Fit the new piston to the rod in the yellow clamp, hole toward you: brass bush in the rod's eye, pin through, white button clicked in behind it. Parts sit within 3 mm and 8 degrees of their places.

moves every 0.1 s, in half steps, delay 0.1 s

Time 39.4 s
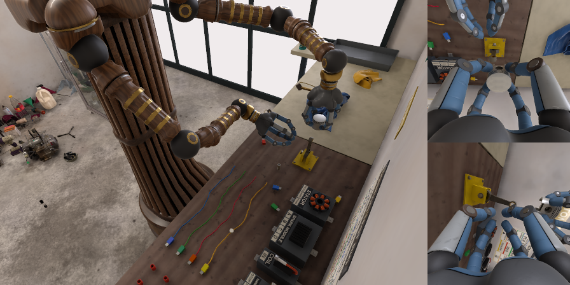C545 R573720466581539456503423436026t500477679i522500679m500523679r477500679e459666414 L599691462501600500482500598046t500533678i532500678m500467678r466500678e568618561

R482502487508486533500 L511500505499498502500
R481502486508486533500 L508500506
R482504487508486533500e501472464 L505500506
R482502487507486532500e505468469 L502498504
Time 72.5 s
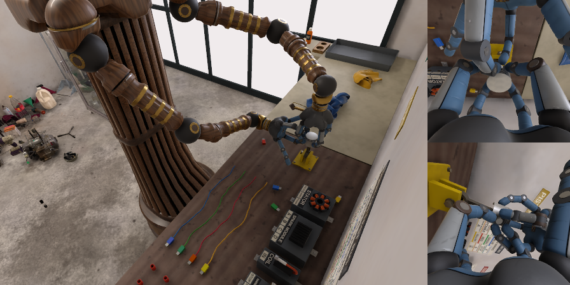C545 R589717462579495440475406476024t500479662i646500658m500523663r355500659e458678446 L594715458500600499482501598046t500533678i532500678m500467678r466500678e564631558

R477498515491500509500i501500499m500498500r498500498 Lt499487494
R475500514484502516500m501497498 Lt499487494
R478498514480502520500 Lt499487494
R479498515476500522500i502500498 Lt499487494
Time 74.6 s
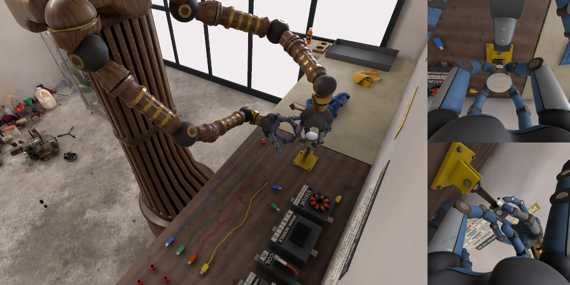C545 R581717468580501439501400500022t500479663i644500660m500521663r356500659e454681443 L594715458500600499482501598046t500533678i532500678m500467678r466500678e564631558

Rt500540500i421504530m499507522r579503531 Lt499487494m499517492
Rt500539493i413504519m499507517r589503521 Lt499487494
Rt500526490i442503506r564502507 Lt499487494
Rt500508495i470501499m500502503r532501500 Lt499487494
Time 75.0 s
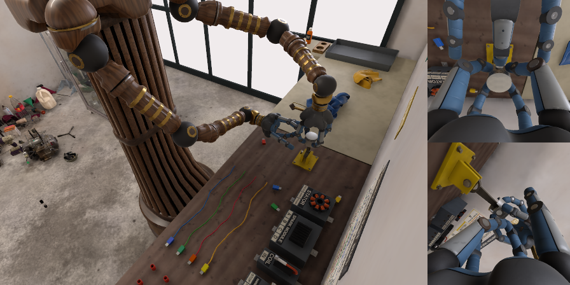C545 R581717468580501439501400500000t500518666i571504692m499530687r427503692e454681443 L594715458500600499482501598046t500533678i532500678m500467678r466500678e564631558

Rt500504497i484500498m500498500r513500498 Lt499487494
Rt500501499i487499495m500488493r515500494 Lt499487494
Rt500494504i486498481m500487480r513498481 Lt499487494
Rt500485510i493496460m501494459r507498460 Lt499487494
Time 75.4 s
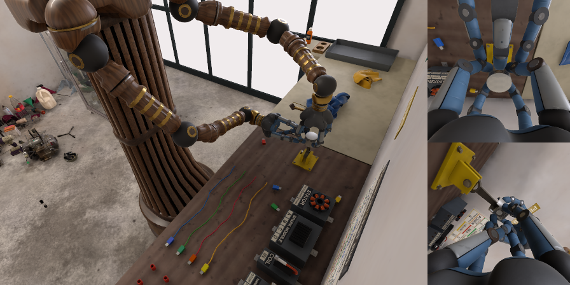C545 R581717468579501439501400500000t500526662i536505690m499531688r465502690e454681443 L594715458500600499482501598046t500533678i532500678m500467678r466500678e564631558

Rt500479514i505496451m501504450r492498451 Lt499487494r520502491
Rt500480515i511497464m501501457r488499464 Lt499487494
Ri509499483 Lt499487494
Rt500491505i505500494m500504494r495500494 Lt499487494
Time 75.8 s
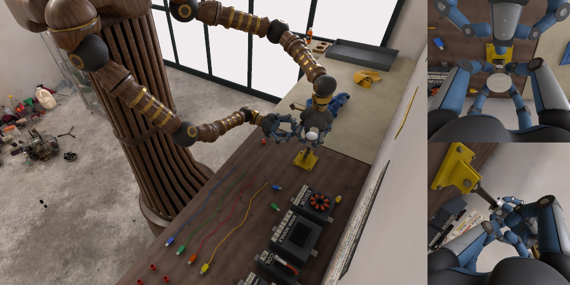C545 R581717468580501439501400500002t500509674i530500638m500531639r470500638e455681443 L594715458500600499482501598046t500533678i532500678m500467678r466500678e564631558

Rm500502498 Lt499487494
R498498499i501500499 Lt499487494
R506498492 Lt499487494r520501491
R515496486 Lt499487494
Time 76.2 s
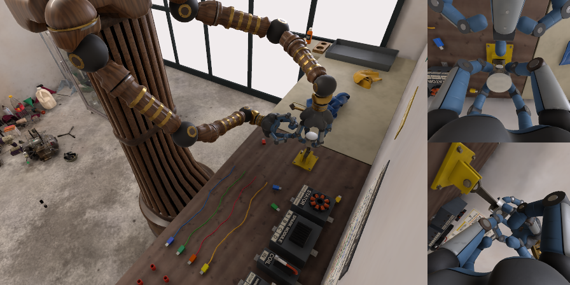C545 R581717468580501439501400500015t500500678i534500632m500534632r466500632e455680443 L594715458500600499482501598046t500533678i532500678m500467678r466500678e564631558

R520494482 Lt499487494
R520494482 Lt499487494
R517496483 Lt499487494
R513498485e518486503 Lt499487494
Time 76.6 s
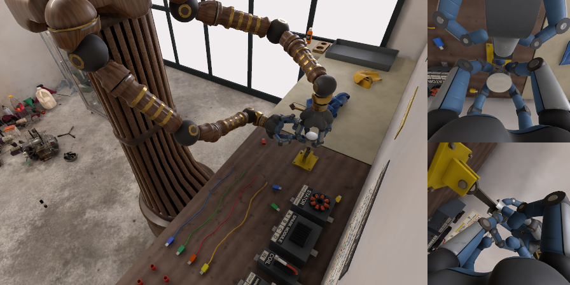C545 R586717465579501439501400500015t500500678i534500632m500534632r466500632e457679443 L594715458500600499482501598046t500533677i532500678m500467678r466500678e564631558

R517494483 L494498501t499487494r520502491
R522492479 Lt499488495m499518492
R526490474t500495503 L494500501t499488495
R529488474 Lt499488495
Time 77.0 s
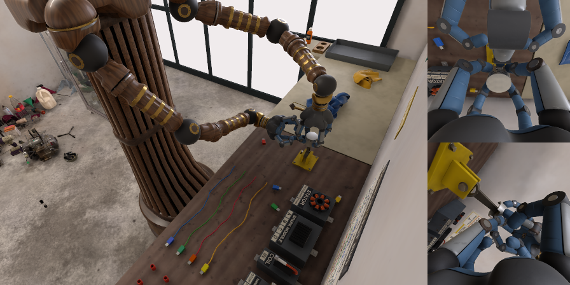C545 R587718464580501439501400499009t500506675i534500632m500534632r466500632e458678443 L594715458501600499483501598046t500532677i532500678m500466678r466499678e564631558

R529484474t500492505 Lt499488495
Rt500490506 Lt499488495
Rt500488507 Lt499488495
R526482474t500487508 Lt499488495
R521482478t500486509 Lt499488495i486500494r520504491
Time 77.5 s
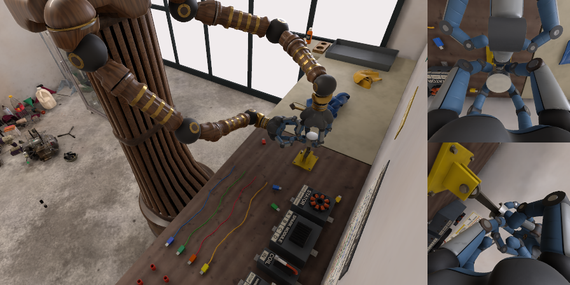C545 R587719464580501439501400499007t500508673i534500632m500534632r466500632e458678444 L594715458501600499483501599046t500532678i532500678m500466678r466499678e564631558

R513482485t500484510 Lt499488495
R498484496t500482510 Lt499488495
R479490509t500484508 Lt499488494
R462496522t500485507 Lt499488494r522503489
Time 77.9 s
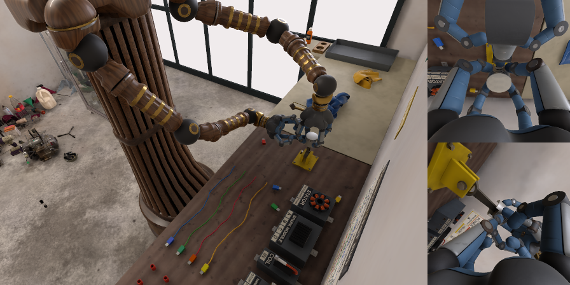C545 R586717465579501439500400500016t500499680i534500632m500534632r466500632e457678443 L594715458500600499483501599046t500533678i532500678m500467678r466500678e564631558

R453500530t500495502 Lt499488494r522502490
R468498524t500505498 Lt499487494r521502490
R486498509t500509496 Lt499487494r520502491
Rt500508496 Lt499487494
